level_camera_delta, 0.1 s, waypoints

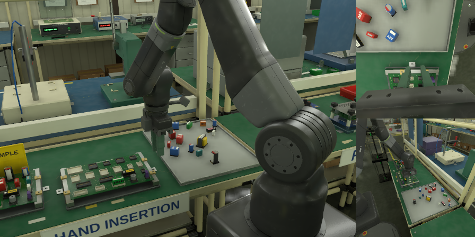R -65 510 889, -1 100 -1, 46 0 -89, 24. Camera 588, 0 42 91, 100 1 0

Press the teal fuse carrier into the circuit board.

R563509542500497499500
